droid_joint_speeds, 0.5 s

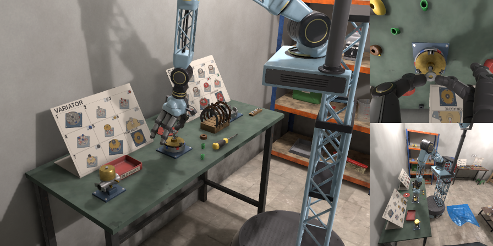R joints -33 53 -6 123 17 -3 -62, 555 221 99, 17 -3 -99, 27 96 2, 17, tips 0 -23 158, 30 100 174, 0 18 161, -30 100 174. Torso joints 739. Camera -129 1570 832, 38 -82 -42, -91 -42 0

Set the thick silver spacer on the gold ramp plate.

[0.08, 0.01, 0.07, 0.02, -0.03, -0.08, -0.01, 0.98, 0.000, 0.000, 0.000, 0.000, 0.000, 0.000, 0.000, 0.000, 0.000, 0.000, 0.000, 0.000, 0.000]
